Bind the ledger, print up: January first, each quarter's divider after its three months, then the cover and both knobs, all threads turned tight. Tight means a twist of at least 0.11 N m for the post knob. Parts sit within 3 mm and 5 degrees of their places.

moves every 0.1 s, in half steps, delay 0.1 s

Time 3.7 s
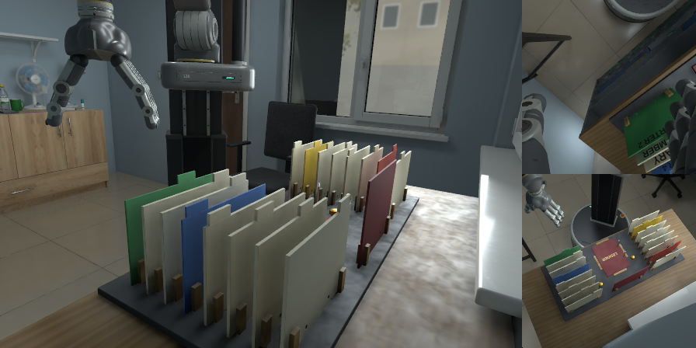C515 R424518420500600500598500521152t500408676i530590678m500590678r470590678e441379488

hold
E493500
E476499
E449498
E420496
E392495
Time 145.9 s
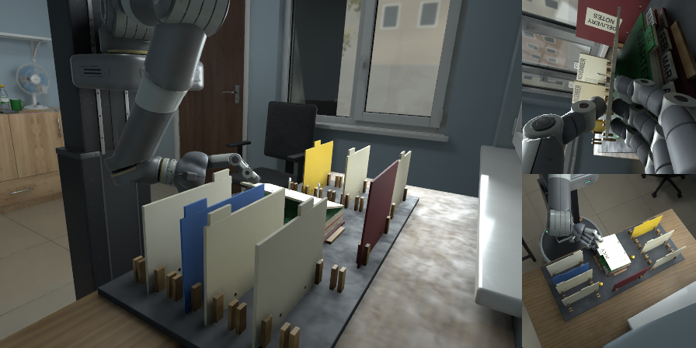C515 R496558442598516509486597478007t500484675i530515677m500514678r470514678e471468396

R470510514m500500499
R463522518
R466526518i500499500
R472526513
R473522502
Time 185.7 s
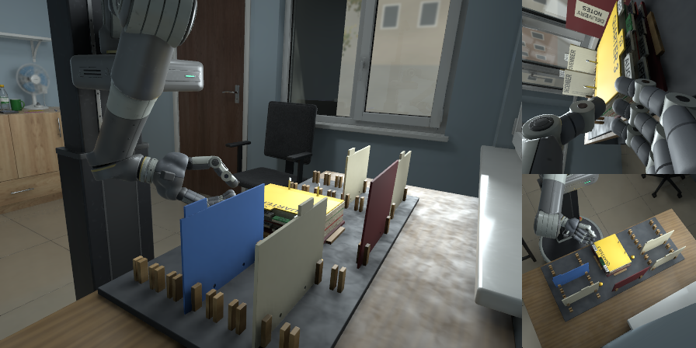C515 R483562444597523508480595475008t500484675i530515677m500515678r470514677e461473390

R508500494m500501500r500502501
R507500496
Rt500499500
hold
R497498497
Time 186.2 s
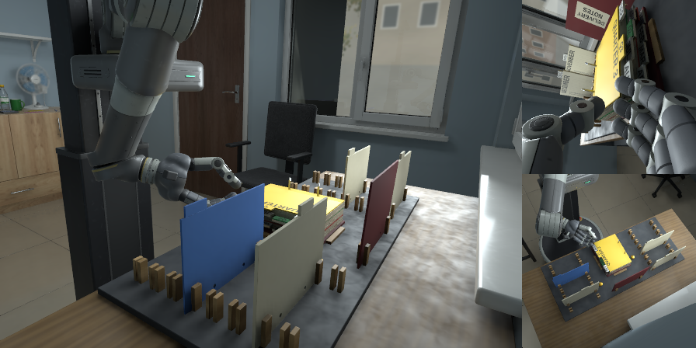C515 R485562443597524509480594472010t500482676i530515678m500516678r470515678e463471391

R492496494
R484486487499500498500
R481474477496496498500
R487466462489488499500
R498458447482482497500
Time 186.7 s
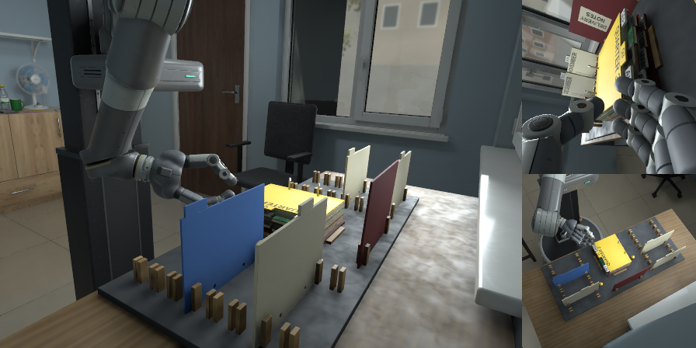C515 R482559440597523509480593470010t500482676i530515678m500516678r470516678e460467389

R509448433474476493500e523410515
R517442421470470491500
R523438411465466492500
R526436406462464492500
R526436400464464491500
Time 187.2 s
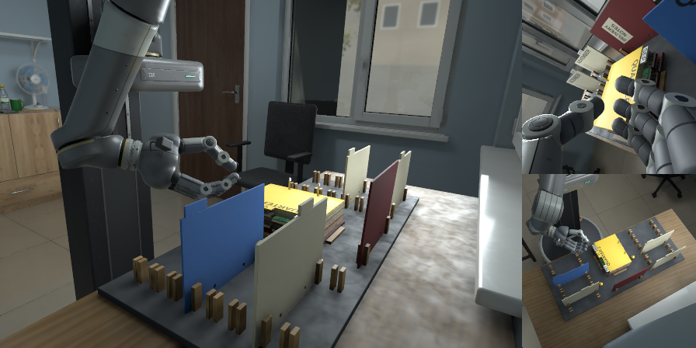C515 R485543418592524530498581441010t500482676i530515678m500516678r470516678e466436397

R525440399464466491500
R523446396462466492500e497452518
R520454393462466492500e495470509
R519464391462466492500e487488497
R515474386462466492500
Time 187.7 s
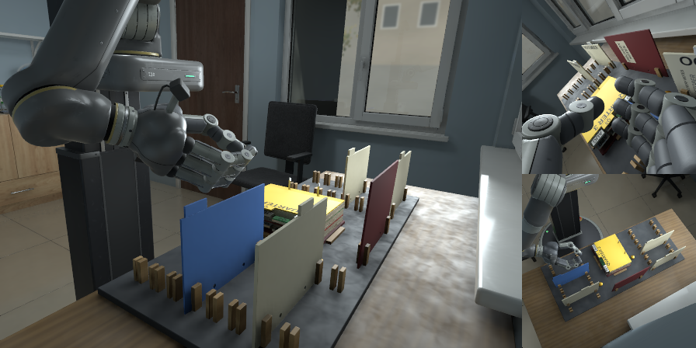C515 R491528389580532550528555421010t500482676i530515678m500516678r470516678e465424400

R509486386462466492500
R505496387462466492500
R503508391464468494500e477550469
R501520398465470495500
R506528410466472494500
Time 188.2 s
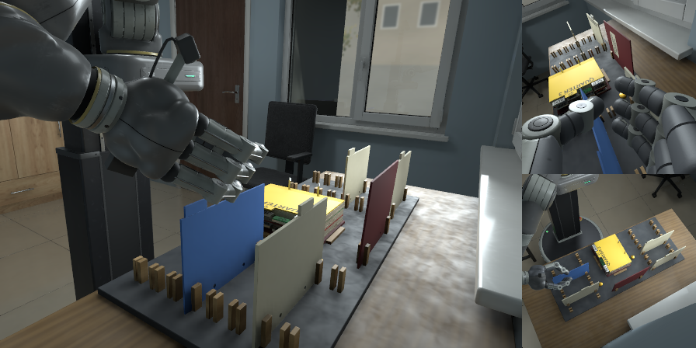C515 R492526361565545561555527421010t500482676i530515678m500516678r470516678e459431394

R509534420468474493500
R509540430471476493500
R513542440474476493500
R516540453478480495500
R514534470483486496500
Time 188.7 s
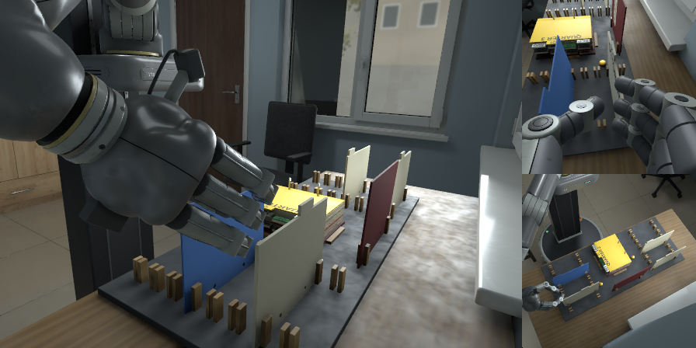C515 R494535339551560562576502435010t500482676i530515678m500516678r470516678e451453386

R514530489489492496500
R518530509
R523530522
R526534531
R524532529
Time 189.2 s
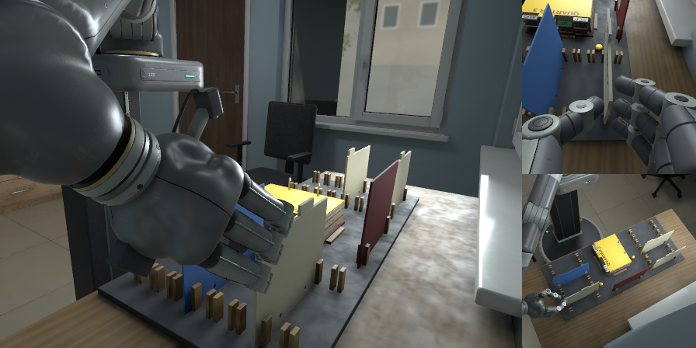C515 R499544338548564560581495441010t500482676i530515678m500516678r470516678e452462386

R520526525
R511516517
R504506507
hold
hold
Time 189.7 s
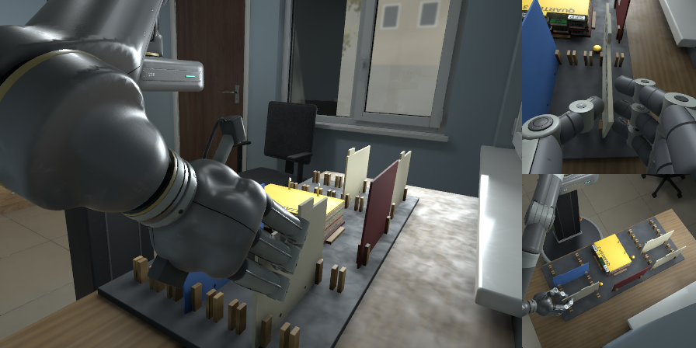C515 R503550343548564560581495441010t500482676i530515678m500516678r470516678e456459388

R501502502t500504500i500495500m500495500r500495500
hold
R501502502t500504500i500494500m500495500r500494500
Rt500504500i500494500m500495500r500494500
Rt500504499i500497499m500498499r500497499
Rt500514493i500493496m500493496r500493496
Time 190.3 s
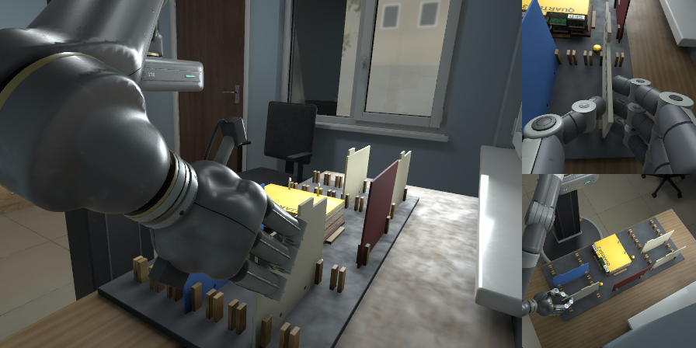C515 R503550343548564560581495441002t500485676i530510679m500510679r470510679e457459388

R499500498t500524487i500489494m500489494r500488494
R499498498t500527485i500487493m500487494r500486493
R499488498i500486494e510490502
R500476500t500525487
R502458499
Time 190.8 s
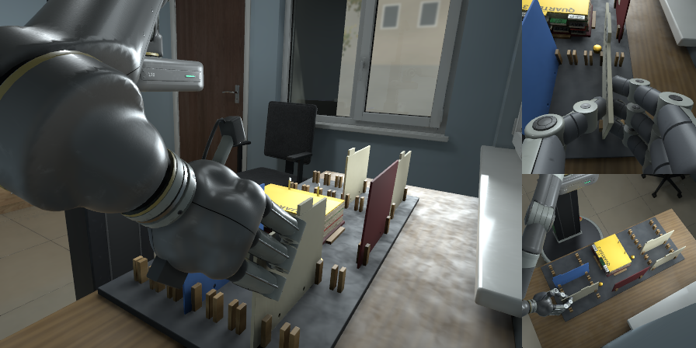C515 R503549343548564560581495441000t500487675i530509678m500509677r470509677e457459388

R500442500
R499438506503502500500
R500442510506504501500
R499448521513508503500
R498450533521514503500
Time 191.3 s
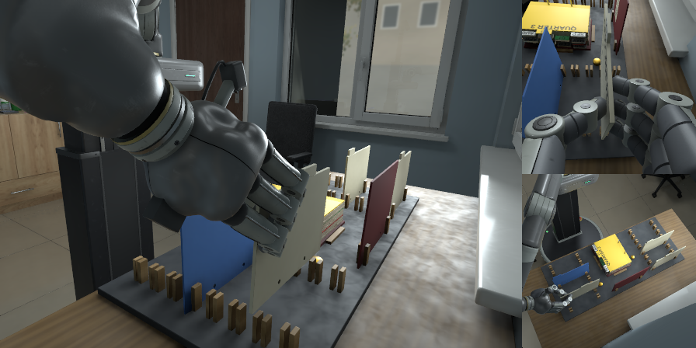C515 R503534345549563560579497439000t500487675i530510678m500509677r470509677e459444391

R500450547529522504500e510454515
R502448558535526505500
R502448568539528507500
R503450576542528507500
R502460581542528507500
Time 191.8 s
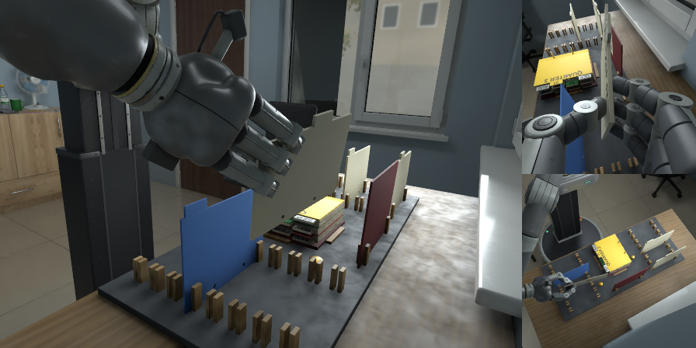C515 R504520360561547563562521424000t500487675i530510678m500509677r470509677e462427397

R503470586541530505500e518454532
R503484591541530505500
R503498594542530504500
R498512595541530505500
R494526599542530507500
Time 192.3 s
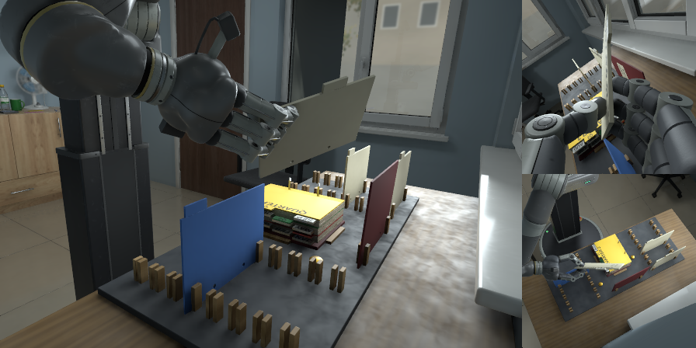C515 R505514382576530558539550423000t500487675i530510678m500509677r470509677e466418404

R490538604542530507500e524518506
R489546605541530505500e526532500
R486552605539528507500
R485554604540528508500
R482556601540530508500i500485493r500487495
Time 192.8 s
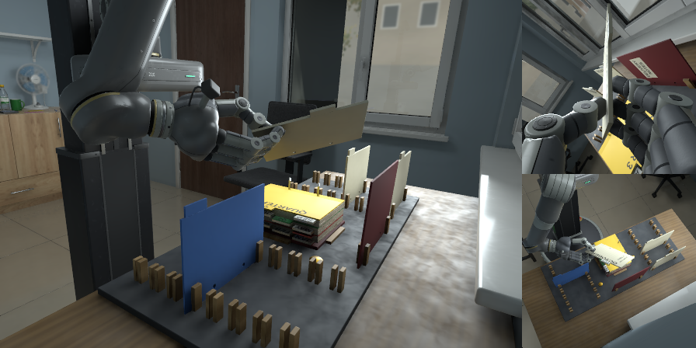C515 R502526413591515539511581443000t500487675i530510678m500509677r470509677e473426405

R481558596538530508500
R482556588536528509500
R484554578535526508500e497596474
R487550563528522505500
R488546549522516505500
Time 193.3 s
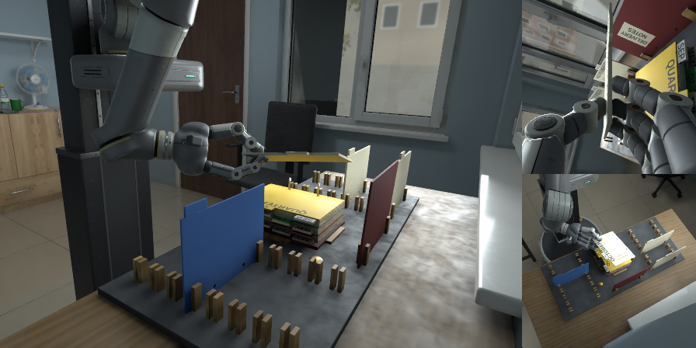C515 R498541437598512517493596474000t500487675i530509678m500509677r470509678e472451397

R493538532515510503500
R497530515507504502500
R499516506
R498504501501500502500
hold
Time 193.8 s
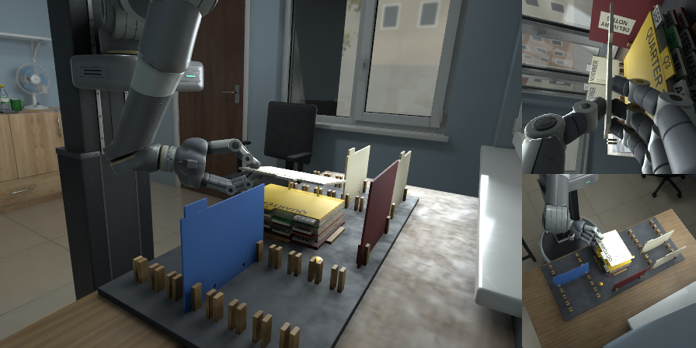C515 R496549442599513511489598484000t500487675i530509678m500509677r470509678e470461395

hold
R502506499
R503512497499500498500
R503512497
R503512497
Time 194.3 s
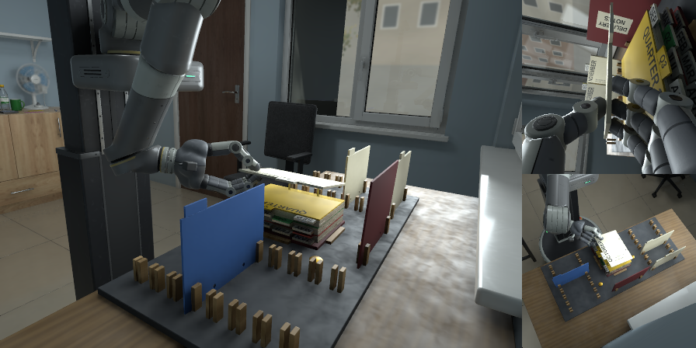C515 R497551442599513511489598484000t500487675i530509678m500509677r470509678e471462395

R502510499
R500508497
R500506500498500501500
R501504504
R499502506496500501500
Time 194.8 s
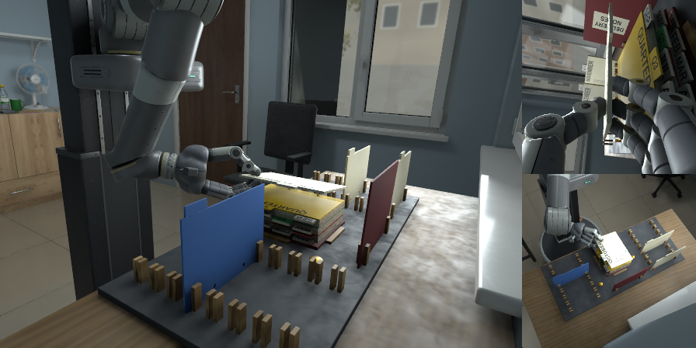C515 R497553442599513511488598484000t500487675i530509678m500509677r470509678e471464396

R497500503496500501500
R497498500496500501500
R499498498496500501500
R499498498495500504500
R500498500494500505500
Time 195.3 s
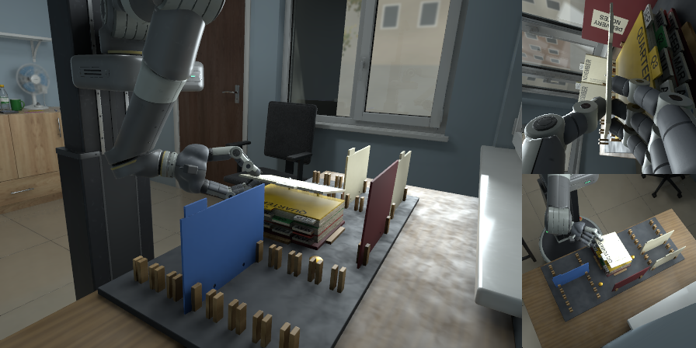C515 R497554442598516510486597480000t500487675i530509678m500509677r470509678e473463396

R501498502493500504500
R501498502494500502500e515494509
hold
hold
hold
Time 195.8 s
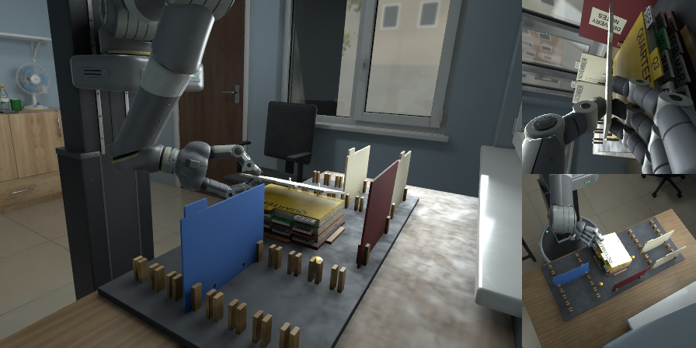C515 R497554442598520510483596476000t500487675i530509677m500509677r470509678e476461398

R500500500500500500500t500519490i500489495m500491496r500490495
Rt500507497i500496498m500497499r500496498
R498500501t500499500i500501500m500501500r500501500
Rt500498500i500502500m500502500r500502500
R497500503t500497500i500503500m500503500r500503500
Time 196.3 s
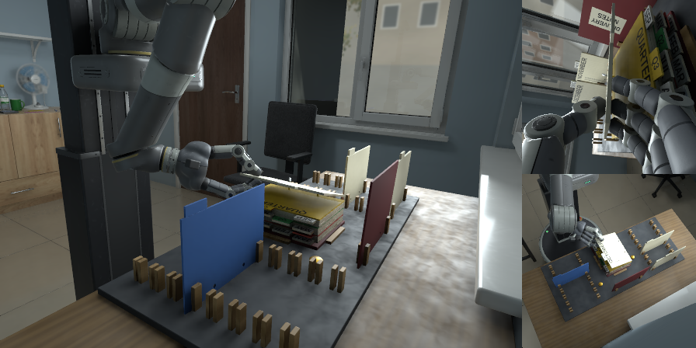C515 R497554442598520510483596476002t500485675i530511678m500511677r470510678e476461399

R494500502
R487500506
R479502509t500501500r500501500
R469512513i500499499
R463522518
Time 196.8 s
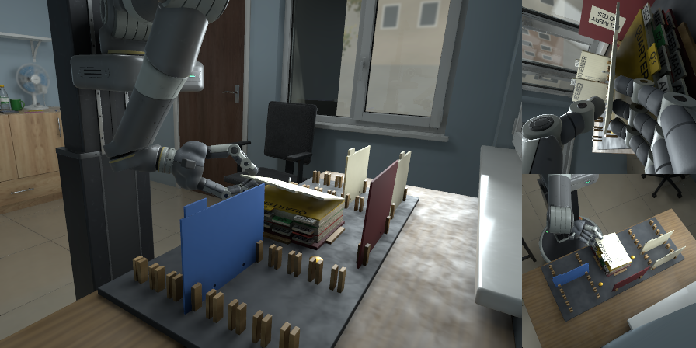C515 R494554444598520509483596476007t500483675i530514678m500513677r470513678e472463396

R466526515
R471524511
R471520503
R474516493
R483510486i500498499
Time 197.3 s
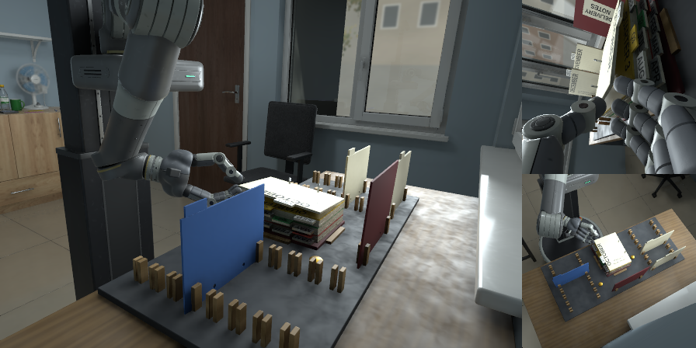C515 R485560447598519509483596476005t500484675i530514678m500513677r470513678e462474391

R496502483
R504500486498500501500t500499500i500501500m500501500r500503500
R508500491i500502501m500502500
R508498494t500498500i500503501
R506498495
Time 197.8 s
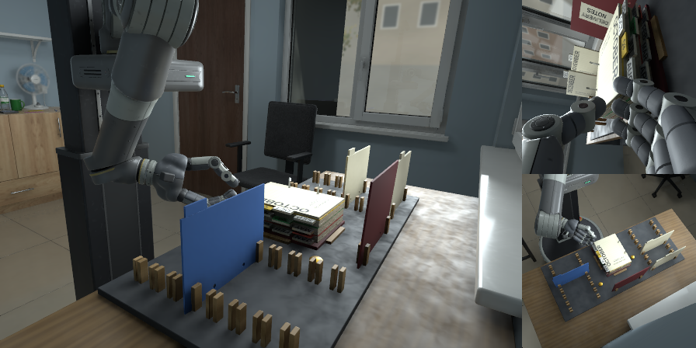C515 R484561443598520510483595475007t500484675i530514677m500514677r470515678e462472391

R503500497
hold
R497500497m500501501
R493496495m500502501e500498500
R489488493
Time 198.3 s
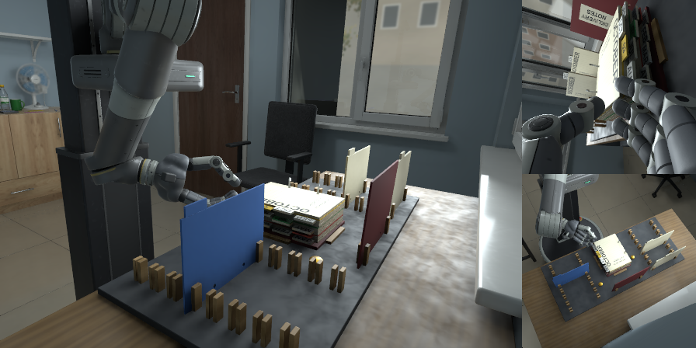C515 R484561442598520510483595475009t500483675i530515678m500515677r470516678e462472391

R488478492497496500500
R498466494490492498500
R516456500485486497500
R534444503480480498500t500499501
R548434505475476498500
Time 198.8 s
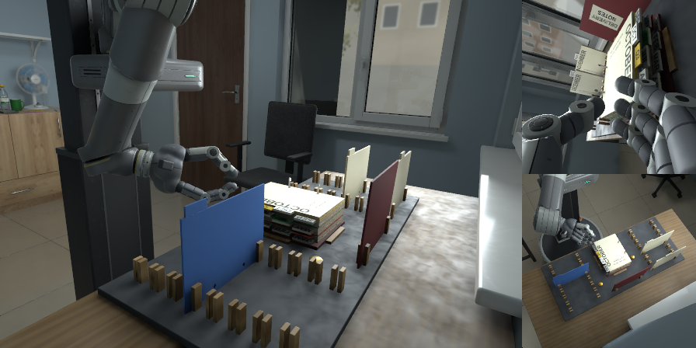C515 R485552441597520516486593466010t500483675i530515678m500516678r470516678e467458393

R566434505471472496500e583390569
R583436504468470493500e587388589
R602444501468468493500e565386594
R614450499465466492500
R618458498465466492500
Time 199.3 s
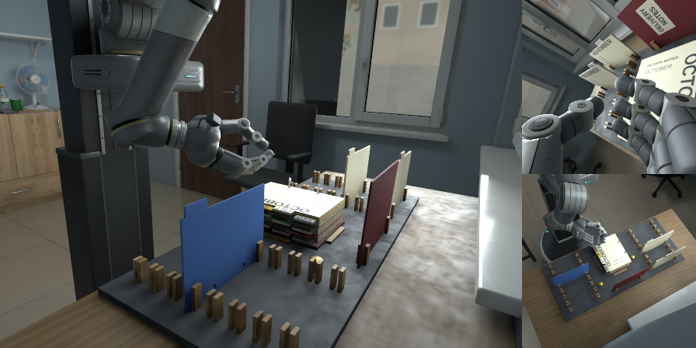C515 R504537442591523534502581441011t500481676i530515678m500516678r470516678e484432411

R622466500465466492500
R622472503462466492500
R618474504462468492500e533462603
R616480508464468494500e529478595
R621486514464468494500e526490585
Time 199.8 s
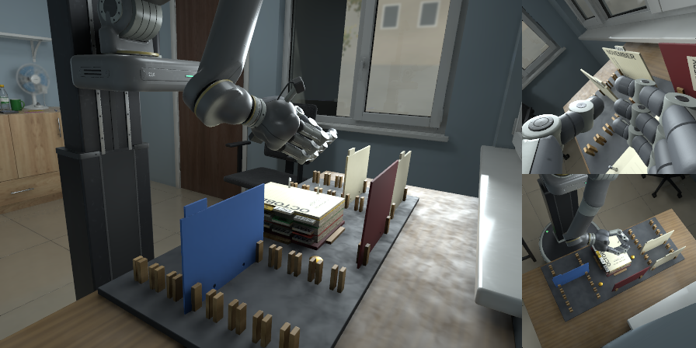C515 R540527444576533555534553422011t500481676i530515678m500516678r470516678e498413447

R626492518464468494500e524502576
R626498520464468494500e525514568
R615506519465470492500e526526556
R599512516468474493500
R573518507471478496500
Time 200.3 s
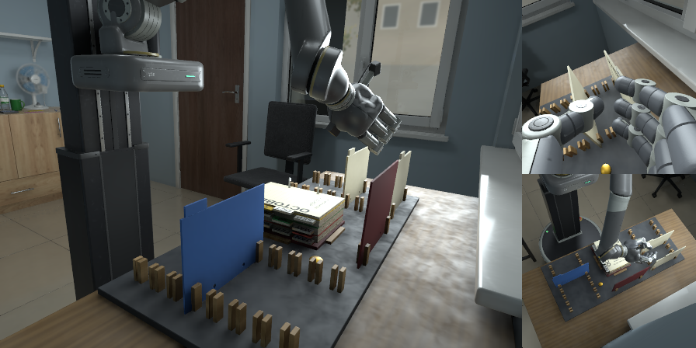C515 R571526449561547564559526424011t500481676i530515678m500516678r470516678e504416462

R550522500473480496500
R525528492473482496500
R510530487475482498500
R497532484476484496500
R488534482477486498500
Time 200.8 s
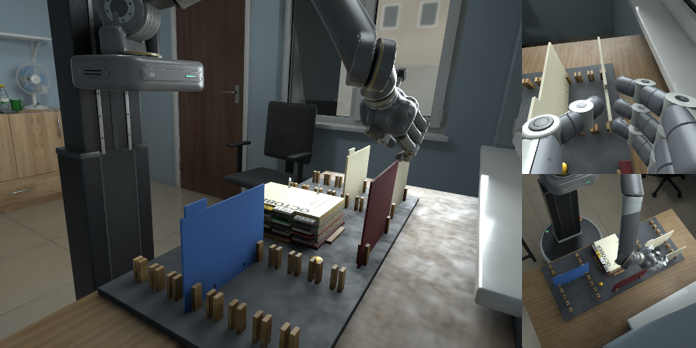C515 R583533448549562561576504435011t500481676i530515678m500516678r470516678e508424467

R486532486482488500500
R491528495487492500500e507514512
R502528509494496499500
R514530520
R522534526
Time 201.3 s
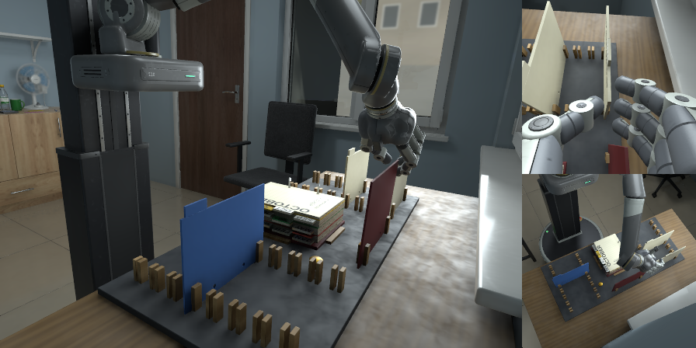C515 R582542447545569557581496442011t500481676i530515678m500516678r470516678e510428469

R523534528
R518528524
R512520518
R505510509
R501502502
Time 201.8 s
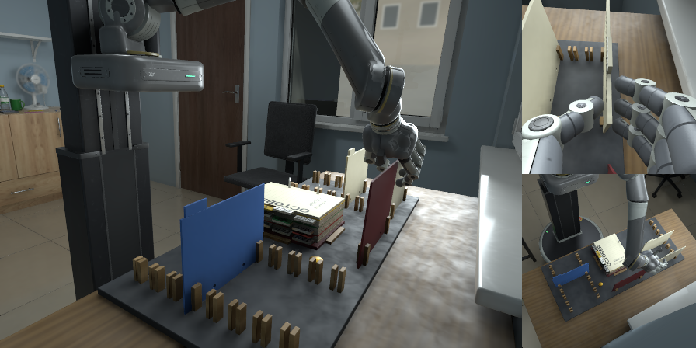C515 R587549454545569557581496442011t500481676i530515678m500516678r470516678e512434471

hold
hold
R500500500t500506500i500496500m500495500r500496500
R501502502
Rt500506500i500495500m500495500r500496500
R501502502t500506500i500495500m500494500r500496500
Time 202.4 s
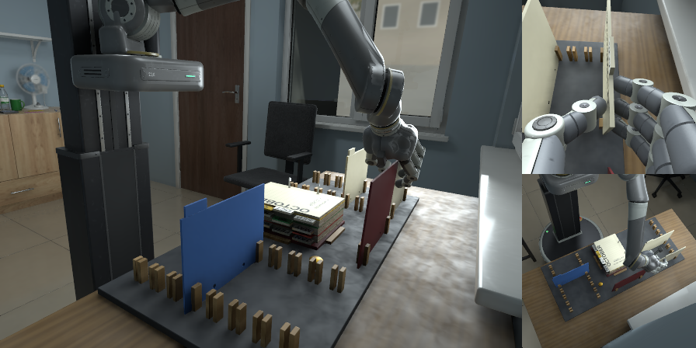C515 R587550454545569557581496441003t500486676i530512678m500512678r470513678e512434471

R500500500t500501499i500501500m500499499r500496500
R499500498t500503499i500499500m500499499r500499500
Rt500513494i500494497m500494497r500495498
R499498498t500523488i500488495m500488495r500490495
R499488498t500529484i500485493m500484493r500486493
R499476498
R500458500t500527485e493476514
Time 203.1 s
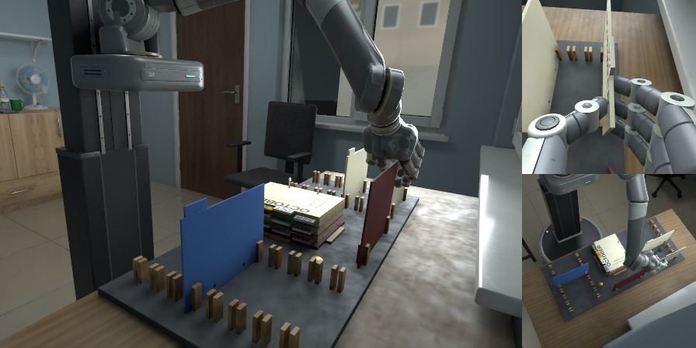C515 R587548453545569557581496442000t500489676i530511678m500511678r470510677e511432471

R500444500i500485493
R497444500
R492452496506504501500
R484460490511508501500
R476466486517514502500
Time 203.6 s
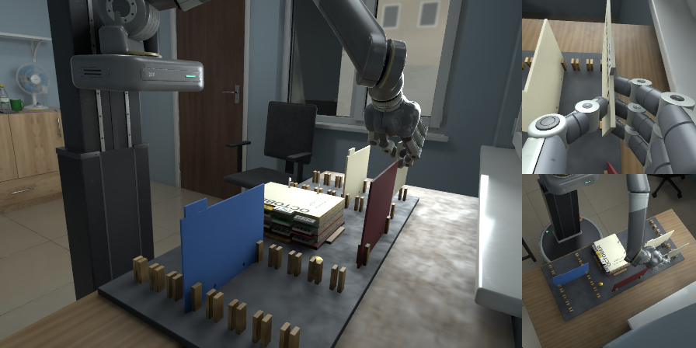C515 R585535453546568557580497439000t500489676i530511678m500511678r470510677e508422472

R462466482525520502500
R449464480532522504500
R438462476538526505500e483474457
R430464472541530505500e480474454
R421468474541532505500e475474448
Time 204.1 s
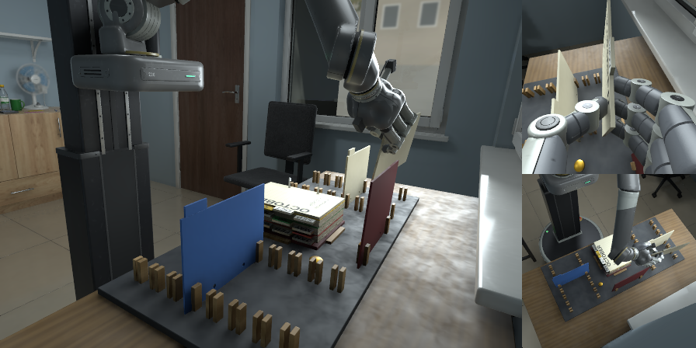C515 R574526448555555562567515427000t500489676i530511678m500511678r470510677e504416465

R417474475542530504500e474480444
R416484476542530504500
R414494481542530507500
R410504486542530507500
R407514488542530507500
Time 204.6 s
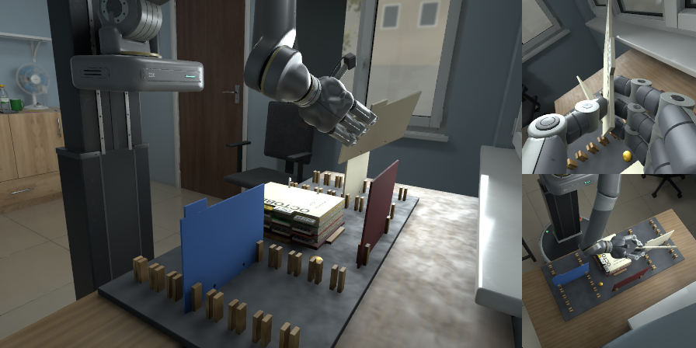C515 R550519441574533558538551423000t500489676i530511678m500511678r470510677e496411447

R408522493540530508500
R408530496540530508500e485540422
R408538501540530508500
R409544503540530508500
R410548504540530508500
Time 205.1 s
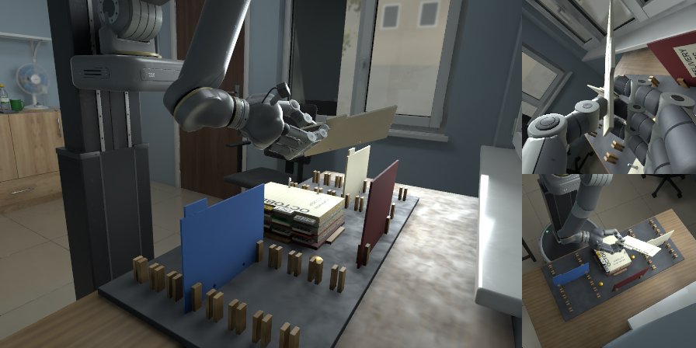C515 R527526440587521545513578438000t500489676i530511678m500511678r470510677e492419430

R413552507538530508500
R420550509535528508500
R428548510535526508500e453590425
R441546507529522507500
R455544506522518505500
